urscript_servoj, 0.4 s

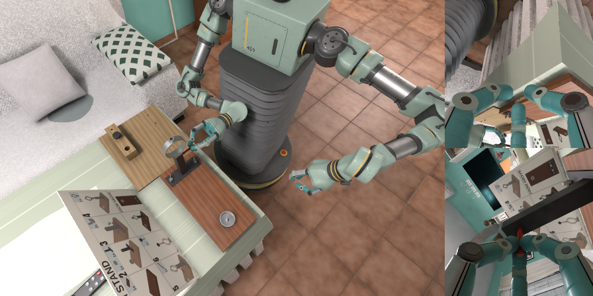R joints 37 11 -84 113 -10 -126 1, 504 -11 917, 99 -15 2, 14 85 -50, 2, tips 0 -8 145, 9 5 145, -7 5 145. L joints 57 85 -62 115 -97 80 61, 386 359 912, 12 -46 -88, 54 78 -33, 16, tips 0 16 147, 14 -8 146, -14 -8 146. Torso joints 338. Base. Camera 776 347 1656, -39 -31 -87, -61 79 -1
servoj([0.6501, 0.1855, -1.4655, 1.9689, -0.1756, -2.1990, 0.0158]) # right
rq_move(251) # right
set_thumb([0.000, -0.008, 0.145]) # right
set_index([0.009, 0.005, 0.145]) # right
set_middle([-0.007, 0.005, 0.145]) # right
servoj([0.9990, 1.4757, -1.0859, 2.0112, -1.6845, 1.3925, 1.0733]) # left
rq_move(226) # left
set_thumb([0.000, 0.016, 0.147]) # left
set_index([0.014, -0.008, 0.146]) # left
set_middle([-0.014, -0.008, 0.146]) # left
set_torso([0.338])
set_base([0.000, 0.000, 0.0000])

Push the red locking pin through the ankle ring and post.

servoj([0.6708, 0.1933, -1.4570, 1.9477, -0.1665, -2.1687, 0.0175]) # right
rq_move(255) # right
set_thumb([0.000, 0.002, 0.139]) # right
set_index([-0.005, -0.002, 0.137]) # right
set_middle([0.006, -0.001, 0.137]) # right
set_base([0.000, 0.000, -0.0005])
